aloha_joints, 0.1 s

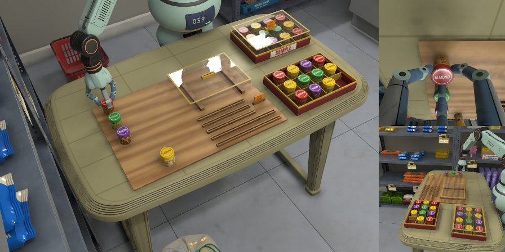R joints 59 61 68 16 48 -130, 312 -542 66, 8 4 -100, 50 86 7, 39, tips 0 -28 146, 25 14 146, -23 14 146. Torso joints 274. Base. Camera 1420 -711 1048, -62 28 -73, 47 88 -6
[1.037, 1.066, 1.178, 0.285, 0.835, -2.271, 0.28, 0.000, -0.028, 0.146, 0.025, 0.014, 0.146, -0.023, 0.014, 0.146, 0.274, 0.000, 0.000, 0.000]

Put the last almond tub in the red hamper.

[1.030, 0.982, 1.238, 0.278, 0.857, -2.255, 0.17, 0.000, -0.011, 0.139, 0.002, 0.001, 0.134, -0.002, 0.001, 0.135, 0.274, 0.000, 0.000, 0.000]
